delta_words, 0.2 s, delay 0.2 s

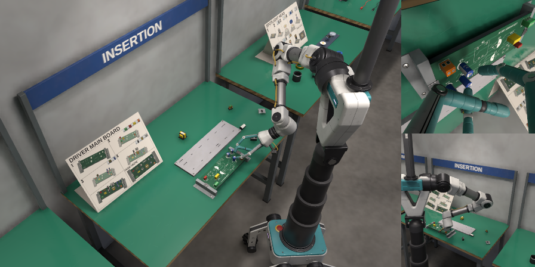R 190 1446 1264, -76 65 -9, -64 -76 -14, 55, tips 0 53 154, 21 12 199, -21 12 200. Base. Camera 1513, 0 71 70, 100 0 0

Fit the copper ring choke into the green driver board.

R right 2 up 61 away 1 tipaway 0 open 1t500500500i500500500m499500501
